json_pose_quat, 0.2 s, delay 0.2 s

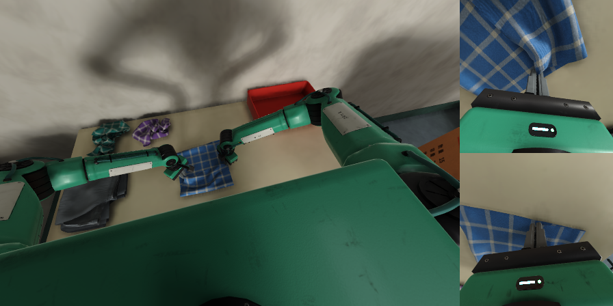R 493 -92 30, -2 5 -100, -91 -42 0, 2. L 475 149 29, -4 -3 -100, -71 71 0, 2. Base. Head -14 60. Camera 121 -16 800, 48 -12 -87, -25 -97 0
{"right": {"position": [0.493, -0.092, 0.030], "rotation": [0.017, -0.843, 0.537, 0.023], "gripper": 0.002}, "left": {"position": [0.475, 0.149, 0.029], "rotation": [0.025, 0.381, -0.924, 0.008], "gripper": 0.002}, "base": [0.000, 0.000, 0.000], "head": [-0.249, 1.049]}

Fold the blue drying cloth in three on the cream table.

{"right": {"position": [0.494, -0.094, 0.026], "gripper": 0.000}, "left": {"position": [0.485, 0.157, 0.026], "gripper": 0.004}}
